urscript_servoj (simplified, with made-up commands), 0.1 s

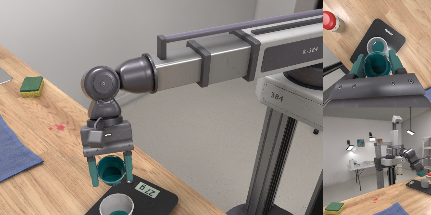R joints 20 94 85 29 -85 100, 640 -122 136, 25 42 -87, 86 -51 0, 56. Torso joints 715. Camera 888 279 621, -57 -59 -57, -72 69 0
servoj([0.3510, 0.094, 0.085, 0.5053, -1.4801, 1.7372])
rq_move(104)
set_torso([0.715])

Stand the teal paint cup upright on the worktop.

servoj([0.4160, 0.090, 0.081, 0.6674, -1.4800, 1.6906])
rq_move(108)
